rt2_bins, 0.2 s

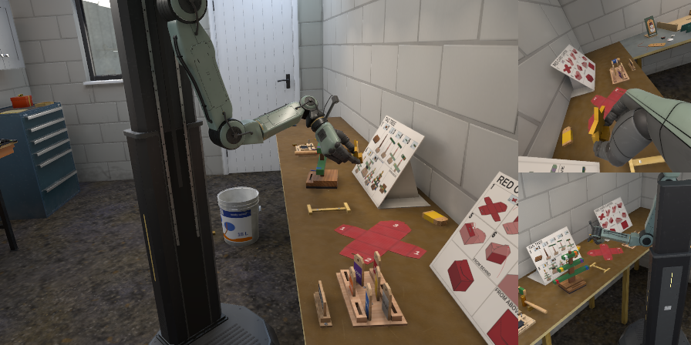R 367 460 209, 57 53 -63, 48 -84 -27, 13, tips 20 33 148, 21 76 150, 8 54 76, -13 52 67. Base. Camera 1087 -640 601, -71 63 -32, 68 73 -6

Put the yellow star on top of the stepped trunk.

0 128 128 128 128 128 128 255 128 128 128 128 128 128 128 128 128 128 128 128 98 128 128
